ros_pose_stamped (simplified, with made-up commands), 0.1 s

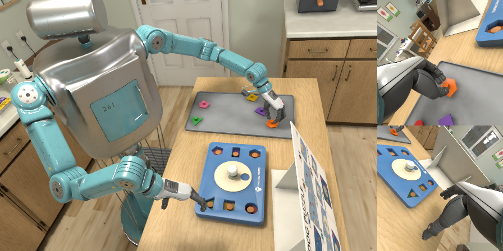R 542 -74 162, 0 0 -100, 70 71 0, 96, tips 15 -12 123, 21 106 124, 4 106 125. L 450 519 46, 0 0 -100, -100 -10 0, 18, tips 15 -30 124, 23 -63 125, 6 -63 126. Base. Camera 931 -263 883, -60 41 -68, 66 74 -14
right_pose: {position: {x: 0.5421, y: -0.0737, z: 0.1621}, orientation: {x: -0.379, y: -0.925, z: 0.001, w: 0.000}}
right_gripper: {position: 0.0960}
right_thumb: {thumb_x: 0.0151, thumb_y: -0.0120, thumb_z: 0.1231}
right_index: {index_x: 0.0212, index_y: 0.1056, index_z: 0.1242}
right_middle: {middle_x: 0.0040, middle_y: 0.1063, middle_z: 0.1253}
left_pose: {position: {x: 0.4495, y: 0.5191, z: 0.0460}, orientation: {x: 0.740, y: -0.672, z: -0.001, w: 0.003}}
left_gripper: {position: 0.0185}
left_thumb: {thumb_x: 0.0153, thumb_y: -0.0297, thumb_z: 0.1241}
left_index: {index_x: 0.0235, index_y: -0.0632, index_z: 0.1255}
left_middle: {middle_x: 0.0061, middle_y: -0.0631, middle_z: 0.1255}
base: {forward: 0.0000, left: 0.0000, turn_left: 0.000}

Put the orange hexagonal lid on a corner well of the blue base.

right_pose: {position: {x: 0.5421, y: -0.0737, z: 0.1620}, orientation: {x: -0.379, y: -0.925, z: 0.001, w: 0.000}}
right_thumb: {thumb_x: 0.0150, thumb_y: -0.0120, thumb_z: 0.1231}
left_pose: {position: {x: 0.4496, y: 0.5191, z: 0.0320}, orientation: {x: 0.740, y: -0.672, z: -0.001, w: 0.002}}
left_gripper: {position: 0.0115}
left_thumb: {thumb_x: 0.0153, thumb_y: -0.0322, thumb_z: 0.1242}
left_index: {index_x: 0.0235, index_y: -0.0582, index_z: 0.1255}
left_middle: {middle_x: 0.0061, middle_y: -0.0581, middle_z: 0.1255}
base: {forward: -0.0001, left: 0.0001, turn_left: 0.000}
